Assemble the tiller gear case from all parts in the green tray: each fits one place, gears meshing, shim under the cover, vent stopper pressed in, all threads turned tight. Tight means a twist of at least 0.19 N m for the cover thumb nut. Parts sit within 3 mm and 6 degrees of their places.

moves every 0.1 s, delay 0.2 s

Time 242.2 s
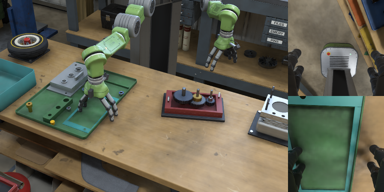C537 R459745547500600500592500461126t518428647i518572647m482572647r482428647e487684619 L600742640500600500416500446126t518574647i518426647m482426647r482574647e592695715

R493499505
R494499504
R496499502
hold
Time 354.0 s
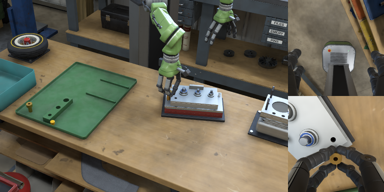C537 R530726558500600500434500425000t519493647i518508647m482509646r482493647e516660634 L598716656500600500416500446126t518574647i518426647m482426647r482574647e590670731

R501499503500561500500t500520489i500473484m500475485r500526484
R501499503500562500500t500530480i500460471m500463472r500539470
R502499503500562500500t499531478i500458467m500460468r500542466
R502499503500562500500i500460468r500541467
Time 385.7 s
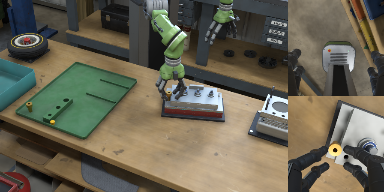C537 R532727553501600500598499522028t518478647i518522647m482522646r482478647e517667629 L598716656500600500416500446126t518574647i518426647m482426647r482574647e590670731

hold
R499499500
hold
hold
hold
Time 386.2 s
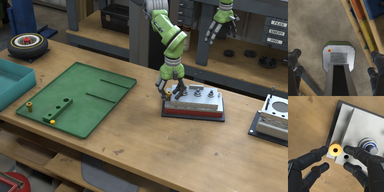C537 R532727553501600500598499522028t518478647i518522647m482522646r482478647e517667629 L598716656500600500416500446126t518574647i518426647m482426647r482574647e590670731

R500500503499500501500
R500501503t500503500i500497500m500497500r500503500
Rt500505500i500495500m500495500r500505500
Rt500505500i500495500r500505500
Rt500505500i500495500m500495500r500505500
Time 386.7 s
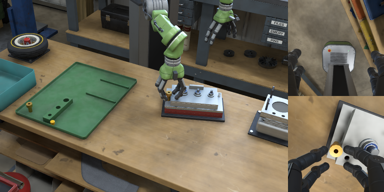C537 R532727553500600500598500522028t518478647i518522647m482522646r482478647e517668630 L598716656500600500416500446126t518574647i518426647m482426647r482574647e590670731

Rt500500499i500500499m500495500r500505500
Ri500500499m500495500r500505500
Rm500495500r500505500
Rm500495500r500506500
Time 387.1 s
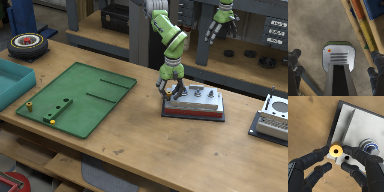C537 R532727553500600499598500522022t518481647i518519647m482516647r482485647e517668630 L598716656500600500416500446126t518574647i518426647m482426647r482574647e590670731

Rt500499500m500495500r500506500
Rm500495500r500506500
Rm500495500r500505499
Rm500497500r500501499
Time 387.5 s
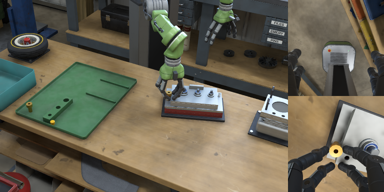C537 R532727553500600499598500522024t518480646i518520646m482510647r482491647e517668630 L598716656500600500416500446126t518574647i518426647m482426647r482574647e590670731

Rt500512496i500482493m500483491r500517491
Rt500524489i500466482m500468478r500532478
Rt500527486i500462478m500464473r500537473
Ri500462478
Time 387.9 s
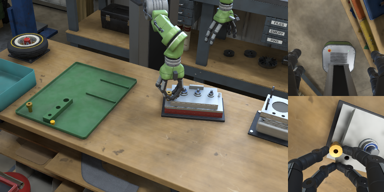C537 R532727553500600499598500522020t518482646i518518646m482506646r482495646e517668630 L598716656500600500416500446126t518574647i518426647m482426647r482574647e590670731

R500498501500502500500t500528485i500460476m500463472r500539471
R499498500500510500500t500529484i500458473m500461469r500540468
R497498500500518500500
R496498500500523500500
R496498500500524500500
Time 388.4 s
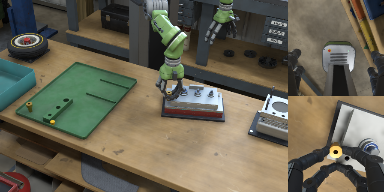C537 R531728554500600500599500516017t519483645i518517645m482505645r482496645e517668630 L598716656500600500416500446126t518574647i518426647m482426647r482574647e590670731

R496497500499525500500
R496498501499523500500
R497498501500515500500
hold
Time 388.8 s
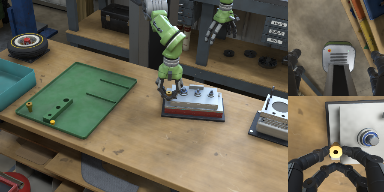C537 R530728554500600500599500488017t519483645i518517645m482505645r482496645e516669630 L598716656500600500416500446126t518574647i518426647m482426647r482574647e590670731

R499498499500502500500
hold
hold
hold
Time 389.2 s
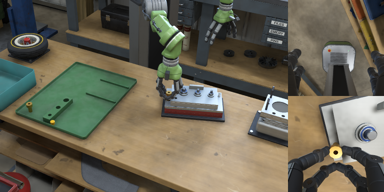C537 R530728554500600500596500471017t518484645i518516645m482505645r482496645e516669630 L598716656500600500416500446126t518574647i518426647m482426647r482574647e590670731

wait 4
Rt500524488i500465481m500467477r500534476
Rt500510497i500485495m500486493r500514493
Rt500499500i500500501m500500501r500500501
R499498500t500499500i500501500m500501500r500499500
Rt500499499i500501499m500501499r500499499
R499499501t500499500i500501499m500501499r500499499
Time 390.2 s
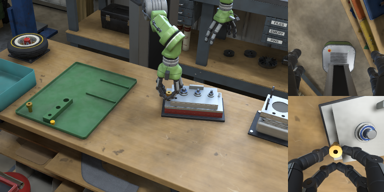C537 R530727554500600500596500471021t518481646i518518646m482507646r482494646e516669630 L598716656500600500416500446126t518574647i518426647m482426647r482574647e590670731

Rt500496500i500504500m500505500r500495500
Rt500493500i500505500m500511500r500488500
Rt500495501m500513501r500486501
Rt500498501i500501501
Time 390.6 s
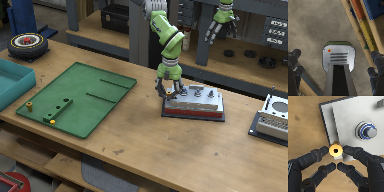C537 R529727553500600500595500470027t518478645i518521646m482510646r482491646e516669630 L598716656500600500416500446126t518574647i518426647m482426647r482574647e590670731

Ri500499501m500498501r500502501
Rt500504500i500496500m500496500r500504500
Rt500504500i500495500m500495500r500505500
Rt500504500i500495500m500494500r500505500
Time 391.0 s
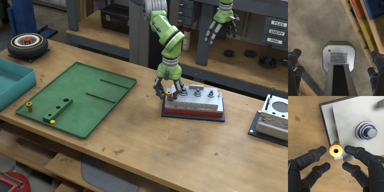C537 R529727554500600500595500470033t518475646i518524647m482520647r482480647e516669630 L598716656500600500416500446126t518574647i518426647m482426647r482574647e590670731

Rt500504500i500495500r500505500
Rt500504500i500499500m500495500r500505500
Rt500504500m500494500r500505500
Rt500499500m500494500r500505500
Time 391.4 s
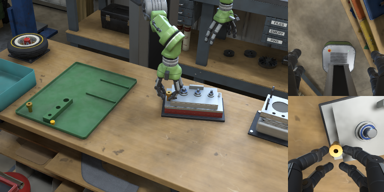C537 R529727553500600500595500470023t518480646i518519647m482512647r482488647e516669630 L598716656500600500416500446126t518574647i518426647m482426647r482574647e590670731

Rt500499500m500494500r500505500
Rt500505498i500492497m500494497r500506497
Rt500518493i500474489m500478487r500522487
Rt500529486i500460477m500464473r500536474
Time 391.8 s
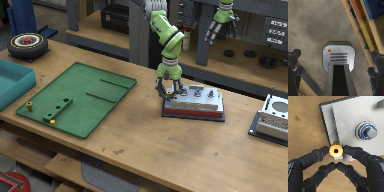C537 R529727554500600500595500470024t518480647i518520647m482507647r482492647e516669630 L598716656500600500416500446126t518574647i518426647m482426647r482574647e590670731

R500498502500501500500t500532482i500456471m500460468r500540468
R499498502500507500500r500539469
R498498502499514500500
R497498503499518500500i500456472
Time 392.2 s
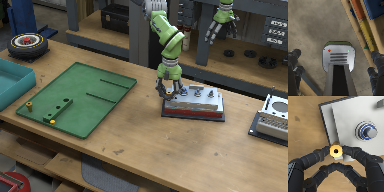C537 R529727554500600500595500469018t518484646i518517646m482504645r482495645e516669630 L598716656500600500416500446126t518574647i518426647m482426647r482574647e590670731

R498498503500518500500
R498498502500513500500
hold
R500498501
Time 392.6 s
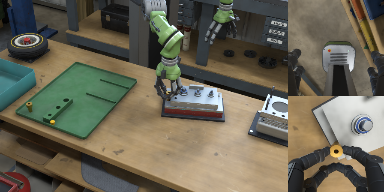C537 R528728554500600500585500447017t517484645i518517646m482504645r482495645e516670631 L598716656500600500416500446126t518574647i518426647m482426647r482574647e590670731

hold
R500498501500501500500
R499498502500507500500
R498498502500515500500
R498498503500519500500
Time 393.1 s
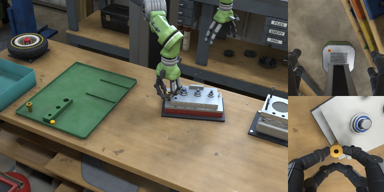C537 R528728554500600500583500444017t517484645i518517646m482504645r482495645e515670631 L598716656500600500416500446126t518574647i518426647m482426647r482574647e590670731

R498498503500519500500
R499498503500513499500
R499498502
R500498501500502500500
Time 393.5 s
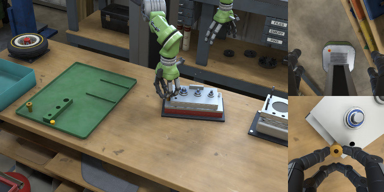C537 R527728555499600500567500426017t517484645i518517646m482504645r482495645e515671631 L598716656500600500416500446126t518574647i518426647m482426647r482574647e590670731

hold
hold
hold
Ri499456472
Ri499456472
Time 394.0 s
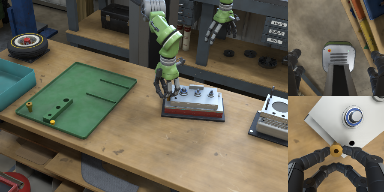C537 R527728555500600500566500425017t517484645i518517646m482504645r482495645e515671631 L598716656500600500416500446126t518574647i518426647m482426647r482574647e590670731

Rt502530483i498456472
Ri498456472
Rt502526486i498461477m500466475r500534475
Rt500512495i499482493m500484492r500516492
Rt499500500i500500501m500500501r500500501
Rt500499500i500501500m500501500r500499500
Rt500499499i500502499m500501499r500499499
Rt500499499i500502499m500501499r500499499
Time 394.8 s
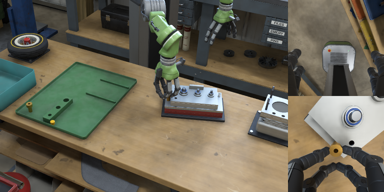C537 R527727555500600500566500425019t517483646i518518646m482505646r482494646e515671631 L598716656500600500416500446126t518574647i518426647m482426647r482574647e590670731

Rt500496500i500504500m500504500r500496500
R500499502t501493501i500505501m500512501r500488501
Ri500503501m500513501r500487501
Rt501498501i500501500m500511501
Rt501502500i500498500m500506500r500494500
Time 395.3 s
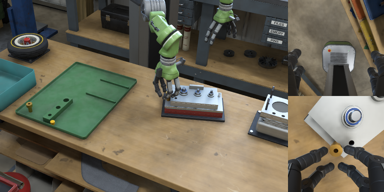C537 R527727555500600500565500424031t517476646i518524647m482514646r482486646e515671631 L598716656500600500416500446126t518574647i518426647m482426647r482574647e590670731

Rt501503500r500497500
hold
Rt500501500
hold
hold
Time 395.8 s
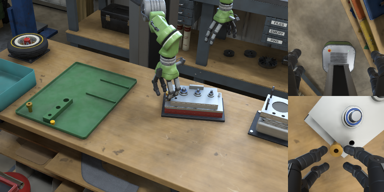C537 R527727555500600500565500424029t519478646i518522647m482522646r482478646e515671631 L598716656500600500416500446126t518574647i518426647m482426647r482574647e590670731

R500494501
R500487501
R500480502
R500477502
R500483502
R501492501
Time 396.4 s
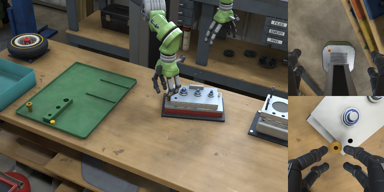C537 R527724555500600499565500424029t518478646i518522647m482522646r482478646e515670631 L598716656500600500416500446126t518574647i518426647m482426647r482574647e590670731

hold
hold
hold
B504494500
